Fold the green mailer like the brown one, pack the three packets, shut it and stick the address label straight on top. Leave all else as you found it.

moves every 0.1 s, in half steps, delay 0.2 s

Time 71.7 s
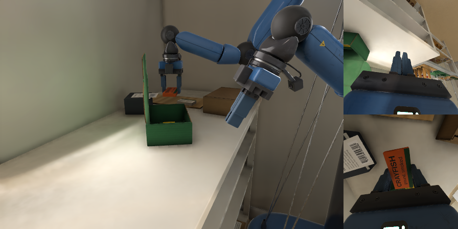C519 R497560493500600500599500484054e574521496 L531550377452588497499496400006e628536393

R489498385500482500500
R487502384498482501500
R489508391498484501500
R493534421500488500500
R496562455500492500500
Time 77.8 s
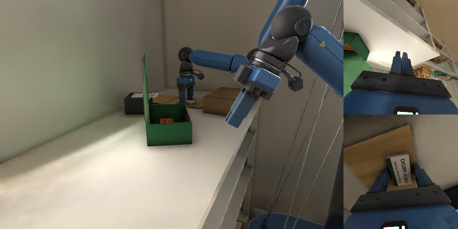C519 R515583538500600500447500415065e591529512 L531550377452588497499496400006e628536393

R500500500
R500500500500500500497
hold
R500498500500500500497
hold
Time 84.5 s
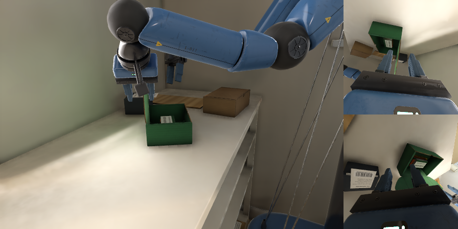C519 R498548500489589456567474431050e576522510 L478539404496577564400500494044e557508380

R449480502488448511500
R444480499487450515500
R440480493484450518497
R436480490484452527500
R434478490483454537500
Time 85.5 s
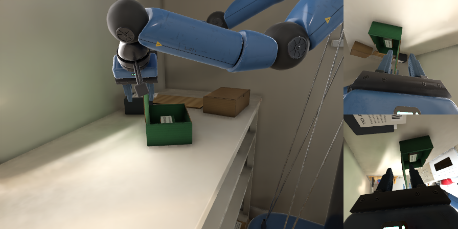C519 R472539498504576436600500506044e548491518 L478539404496577564400500494044e557508380

R501504496500500500486 L501502504500500500486
R507524481500504500500 L505522520500494500500
R512544466500508500474 L510544538500490500474
R511550460 L506550543
R506542464500502500464 L499542539500498500467
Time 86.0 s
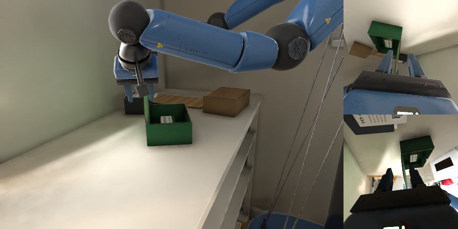C519 R473544494501576435600501503036e551497516 L479544409494577564400500491033e560511383

R500526479 L498526522
hold
R500506494
R500508494500504500500 L502510507501498498500
R507508491499518502500 L508510508500484500500
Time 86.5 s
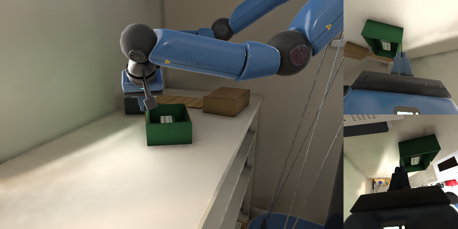C519 R474549490501576435600501502002e552499513 L479549413493577564401499489002e561512385

R515508490499532504500 L518512511501468502500
R524508490498538506500 L523512513501460504500
R529510487498548506500 L526514518503452505500
R530510483496558507500 L528514520503444505500
R531512478496562507500 L531516523505440505500
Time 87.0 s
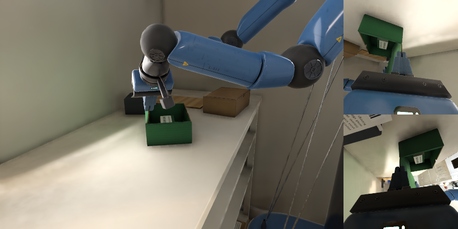C519 R478550490481575437597505476002e570517511 L482549414474576560407495465002e578525388

R530512475494562507500 L528516527505438505500
R528512475493560504500 L525516528507438504500
R525512472493560504500 L521516529509438505500
R521512471490560506500 L517516530509440505500
R517514469490560506500 L514516531511440505500
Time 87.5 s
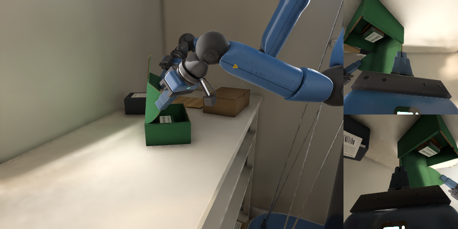C519 R487551485438568460560508421002e599533502 L491551420435568532449492414002e605535394

R513512468488560505500 L510516532511440505500
R511514470488560507500 L508516531512440508500
R513522477486548519500 L510524524513452520500
R517530484488532534500 L514534516509468536500
R517532492494514538500 L515534506504486538500
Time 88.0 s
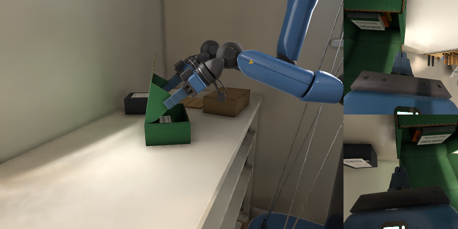C519 R491553478419559492511502401002e617536498 L494553427419559500499499400002e614536396

R513526499499500533500 L513528499500500531500
R509522505502496530500 L509526496496504528500
R507520506504496530500 L509524496494506527500
R506514502503496519500 L507518498496504520500
hold
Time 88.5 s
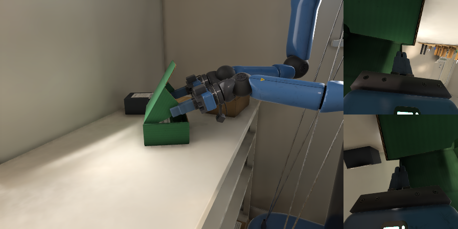C519 R495561477403525495505500400002e628536501 L498561428403526495505500400002e623537392

R501500498500500500500 L502502501500500500500
hold
hold
R501500498500500500516
hold
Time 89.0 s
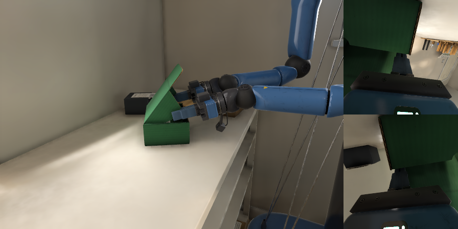C519 R495562477403522495506501400002e629536501 L498562428403522496505500400002e623536391

hold
hold
hold
hold
R504498501
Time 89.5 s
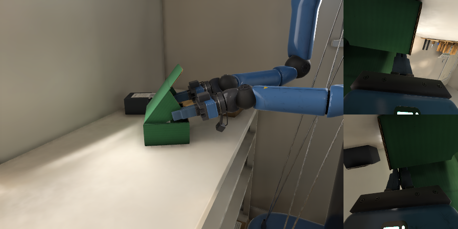C519 R495562477403522495506501400018e629536501 L498562429403522496504499400002e624536391

R536486506502498499500
R574472510507494498506
R560462515511492497500
R517460515514490496500
R490462514514488494500
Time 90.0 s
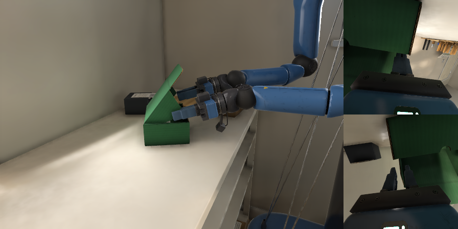C519 R506555480404525492510507401024e640535504 L498562429403522496504499400002e624536391

R484464514515488492500
R486464513517488492505
R482448520524484490500
R473422530533478486506
R468406533540470482500
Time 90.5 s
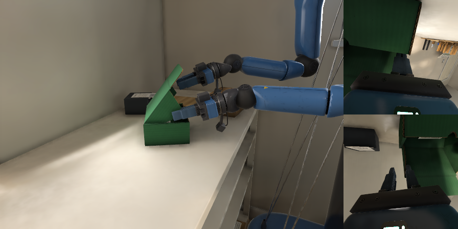C519 R503545484407534485523520405029e636536501 L498562429403522496504499400002e624536391

R467406530543466479508
R469418508550464477500
R475438478557460475508
R484462446560458473500
R491486421560456471507
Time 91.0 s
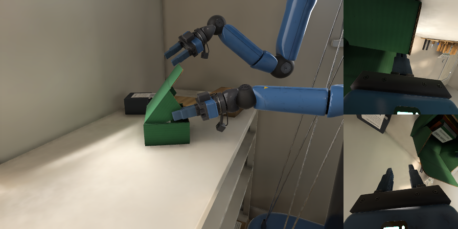C519 R494522487423559477557549434051e604534500 L498562429403522496504499400002e624536391

R497500406560456471500
R499504400560456473504
R508510413550464477500
R520516437536474481500
R531526465522484489500
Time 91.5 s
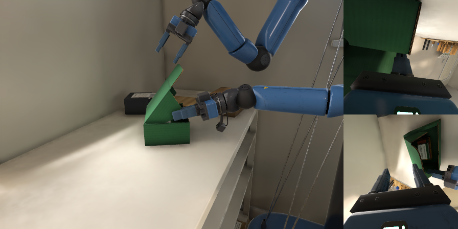C519 R494521461450586494586550497062e581524486 L498562428403522496504499400002e624536391

R538534490509492496500
R535542502501498502500
R528548504498500506500
R518554503498500506500
R506556502498500506492
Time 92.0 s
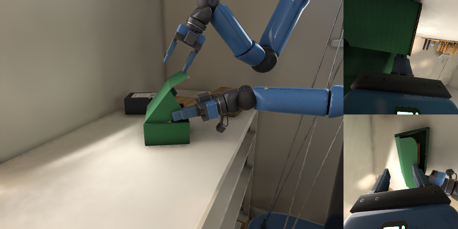C519 R502530458450587497587550506061e589528485 L498562428402521496504499400002e624536391

R492554500498502506500
R481550501498502506475
R473544501498500506500
R467538499498500506500
R473530499
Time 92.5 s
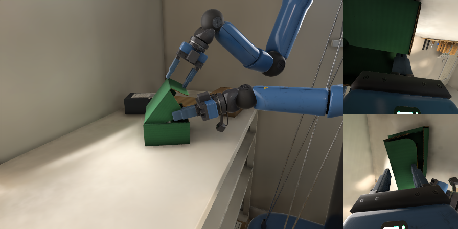C519 R500543459445584497583555505043e597531488 L498562428403523494505499400002e623536392

R484532500501502498500
R485532500
hold
L494504498500500500500
hold
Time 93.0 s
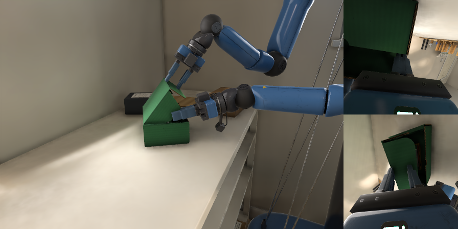C519 R498543458441581496581559505037e597531488 L498562428403523493507498400002e622536392

hold
hold
hold
L494504498500500500500
hold
hold
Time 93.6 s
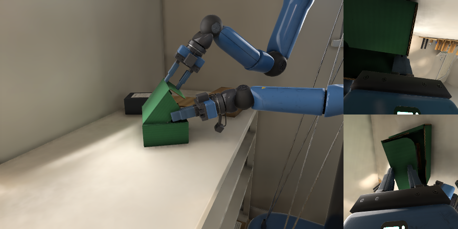C519 R497543458441581495581559505037e597532488 L497562428403521491508497400002e621536393

hold
L498502499501500498514
hold
hold
hold
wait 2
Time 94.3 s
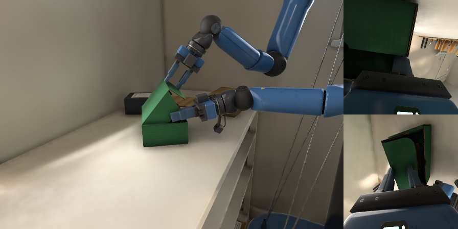C519 R497545458443582496582558505037e597532488 L497562428403521491509497400013e621537393

L499500502501502498500
L534490503505508497500
L588476504505508497506
L588470477502506492500
L543472435502504484500
